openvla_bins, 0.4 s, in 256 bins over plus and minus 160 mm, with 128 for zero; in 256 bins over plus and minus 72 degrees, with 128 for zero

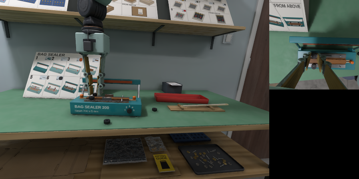R -184 1 585, -4 97 23, 99 7 -10, 31. Base. Camera 237, 4 -97 -23

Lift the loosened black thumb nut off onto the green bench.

128 128 128 125 188 142 44 128 128 128
